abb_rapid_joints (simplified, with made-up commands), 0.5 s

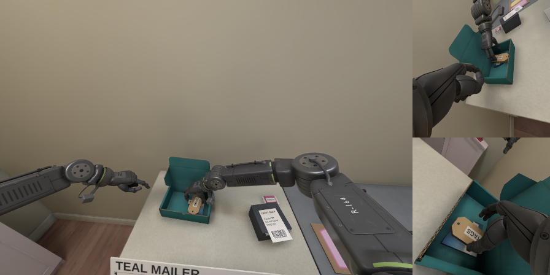R joints 82 25 -113 89 81 -27 1, 514 6 864, 1 0 -100, 39 92 0, 62, tips 13 2 105, 20 77 105, 6 77 105, -8 34 55, -18 33 49. L joints 92 67 -107 102 116 -41 -44, 502 243 971, 3 -7 -100, -45 89 -7, 0, tips 27 -66 79, 24 -92 102, 5 -33 54, -8 -32 49, -18 -31 46. Torso joints 763. Base. Camera 143 -7 1452, 83 -8 -56, -10 -100 0
T_ROB_R: MoveAbsJ [82.2,25.4,-112.6,89.4,81.2,-26.9,1.2], v10, fine, tool0;
T_ROB_R: g_MoveTo 62.1;
T_ROB_R: Set_thumb [13.0,1.9,104.8];
T_ROB_R: Set_index [20.2,76.7,105.3];
T_ROB_R: Set_middle [5.7,76.6,105.2];
T_ROB_R: Set_ring [-8.5,33.8,55.1];
T_ROB_R: Set_little [-18.3,33.1,48.7];
T_ROB_L: MoveAbsJ [91.8,67.3,-106.9,102.1,115.9,-40.9,-44.4], v10, fine, tool0;
T_ROB_L: g_MoveTo 0.0;
T_ROB_L: Set_thumb [27.4,-65.8,79.2];
T_ROB_L: Set_index [24.1,-92.1,101.7];
T_ROB_L: Set_middle [4.8,-33.3,54.2];
T_ROB_L: Set_ring [-8.0,-31.5,49.1];
T_ROB_L: Set_little [-18.4,-31.0,46.2];
Set_torso [762.8];
Set_base [0.0,0.0,0.0];

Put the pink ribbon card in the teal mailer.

T_ROB_R: MoveAbsJ [86.2,44.9,-111.2,111.8,55.4,-36.3,36.5], v200, fine, tool0;
T_ROB_R: g_MoveTo 62.7;
T_ROB_R: Set_thumb [13.1,1.1,104.8];
T_ROB_R: Set_index [20.2,76.8,105.3];
T_ROB_R: Set_middle [5.6,76.8,105.2];
T_ROB_R: Set_ring [-8.5,33.8,54.5];
T_ROB_R: Set_little [-17.2,33.1,50.2];
T_ROB_L: MoveAbsJ [91.9,67.4,-106.9,102.1,116.0,-41.1,-44.4], v10, fine, tool0;
T_ROB_L: Set_thumb [28.0,-66.2,79.9];
T_ROB_L: Set_index [23.9,-92.5,101.8];
T_ROB_L: Set_ring [-8.0,-31.6,49.0];
T_ROB_L: Set_little [-18.3,-31.1,46.1];
Set_torso [762.0];
